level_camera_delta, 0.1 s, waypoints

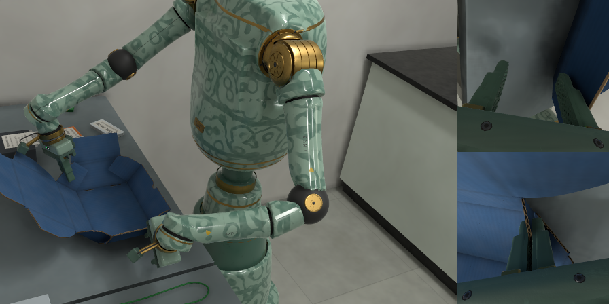R -349 892 1232, 32 94 -6, -65 27 71, 2. L -78 890 968, -29 77 57, -35 -64 68, 55. Base. Camera 945, 6 52 85, 99 -12 0

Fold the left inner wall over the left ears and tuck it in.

R515497499508521526498 L498496505 B501500500
